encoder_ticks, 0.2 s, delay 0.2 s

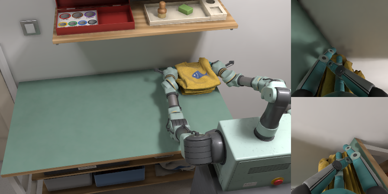R joints 77 14 -107 47 -13 -27 -41, 847 -108 853, 95 21 -22, -25 14 -96, 31, tips 0 33 130, 13 13 155, -18 8 156. L joints 47 -2 -1 55 -165 32 -24, 831 139 850, 95 -23 -23, 26 10 96, 33, tips 0 -34 130, 13 -12 155, -18 -11 155. Torso joints 283. Base. Camera -551 503 1993, 70 -11 -70, -14 -99 1
2920,2207,835,2584,1901,1739,1576,31,0,33,130,13,13,155,-18,8,156,2580,2024,2037,2677,176,2415,1776,33,0,-34,130,13,-12,155,-18,-11,155,283,0,0,2048

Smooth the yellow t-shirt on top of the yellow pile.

2918,2203,834,2581,1902,1740,1577,34,0,34,130,13,12,155,-16,18,157,2581,2019,2040,2674,172,2412,1780,37,0,-34,130,13,-12,155,-26,-10,158,283,0,0,2048
